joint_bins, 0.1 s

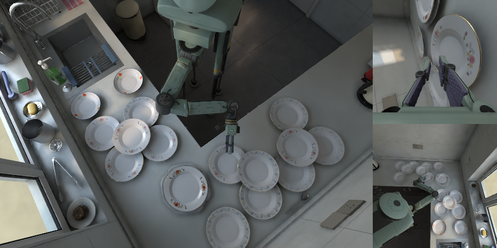R joints 7 98 -97 126 31 -94 16, 651 393 895, 84 30 -45, -44 -11 -89, 19. Torso joints 605. Base. Camera 942 307 2053, -28 -16 -95, -37 93 -5

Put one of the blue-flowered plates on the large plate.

120 127 122 132 114 124 132 39 128 128 128 128
